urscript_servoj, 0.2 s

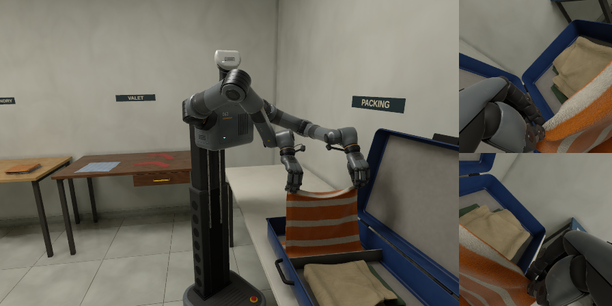R joints 113 27 -116 120 74 -78 145, 472 4 310, -3 -10 -99, 86 -52 3, 0, tips 16 43 122, 24 57 125, 6 58 125, -13 49 121. L joints 33 60 -36 105 60 -57 1, 627 241 308, 7 9 -99, -78 62 0, 0, tips 19 -45 121, 25 -60 125, 6 -58 126, -13 -51 121. Torso joints 850. Base. Camera 1067 -859 723, -73 64 -25, 66 75 -2
servoj([1.9793, 0.4749, -2.0190, 2.0895, 1.2884, -1.3650, 2.5343]) # right
rq_move(255) # right
set_thumb([0.016, 0.043, 0.122]) # right
set_index([0.024, 0.057, 0.125]) # right
set_middle([0.006, 0.058, 0.125]) # right
set_ring([-0.013, 0.049, 0.121]) # right
servoj([0.5702, 1.0494, -0.6294, 1.8239, 1.0495, -0.9897, 0.0165]) # left
rq_move(255) # left
set_thumb([0.019, -0.045, 0.121]) # left
set_index([0.025, -0.060, 0.125]) # left
set_middle([0.006, -0.058, 0.126]) # left
set_ring([-0.013, -0.051, 0.121]) # left
set_torso([0.850])
set_base([0.000, 0.000, 0.0000])

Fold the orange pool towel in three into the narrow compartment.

servoj([1.9412, 0.4038, -2.0173, 2.0723, 1.2789, -1.3820, 2.5906]) # right
set_thumb([0.022, 0.072, 0.106]) # right
set_index([0.023, 0.036, 0.115]) # right
set_middle([0.006, 0.045, 0.119]) # right
servoj([0.4903, 1.0796, -0.6200, 1.8588, 1.0329, -0.9410, 0.0100]) # left
set_thumb([0.022, -0.072, 0.106]) # left
set_index([0.023, -0.037, 0.115]) # left
set_middle([0.006, -0.045, 0.119]) # left
set_base([0.000, 0.000, -0.0002])
